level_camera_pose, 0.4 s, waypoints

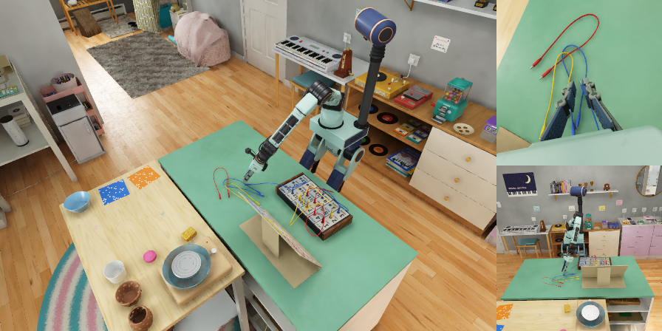R -86 1271 1253, -47 87 16, 32 0 95, 19. Base. Camera 1342, -4 68 73, 100 6 0
R478818563453587516532500595019 B500500500

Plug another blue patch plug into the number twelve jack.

R480830565436577505508500600026
